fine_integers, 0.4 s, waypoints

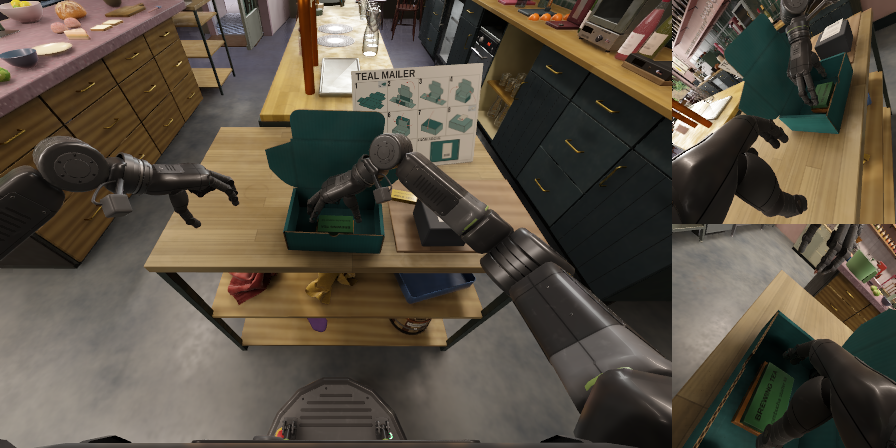R 509 2 913, 0 3 -100, 5 100 3, 96, tips 15 -12 123, 24 105 124, 7 106 125, -10 40 66, -22 39 60. L 451 260 1004, 9 -13 -99, -64 75 -16, 73, tips 15 -3 124, 24 -90 126, 7 -90 125, -10 -40 66, -21 -39 60. Base. Head 0 49. Camera 83 2 1400, 64 0 -77, 0 -100 0
50896,241,91262,850,31368,466,9600,1482,-1202,12300,2364,10541,12440,668,10615,12550,-995,4025,6634,-2152,3913,5976,45057,25986,100416,-10628,29020,-2429,7253,1512,-269,12441,2407,-9026,12560,674,-9017,12528,-985,-4047,6596,-2108,-3902,5969,0,0,0,-4,8499

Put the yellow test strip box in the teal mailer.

48906,-4586,98117,1086,31320,1653,8922,1489,-430,12513,2361,10024,12610,666,10199,12597,-996,4026,6533,-2143,3921,5963,45032,25985,100432,-10626,29013,-2427,7287,1531,-249,12432,2404,-9045,12559,671,-9036,12530,-992,-4052,6533,-2162,-3877,5968,-4,17,-1,24,8485
